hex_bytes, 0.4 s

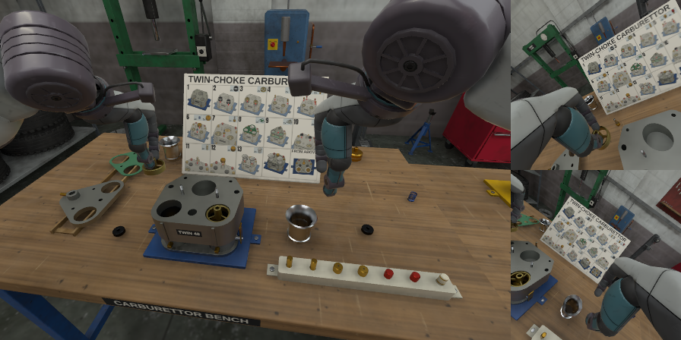R 116 239 318, 0 100 0, 3 0 100, 23, tips 21 28 153, 22 88 154, 9 55 92. L -229 274 429, 0 100 7, 9 7 -99, 0, tips 21 -45 153, 24 -74 155, 9 -55 80. Camera 1284, -1 59 81, 100 1 0

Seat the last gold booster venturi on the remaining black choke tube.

8007FF800800800800CD58008008008008008008008008009B2BCA7AE800800800FFF8008008008008008008007F37EF
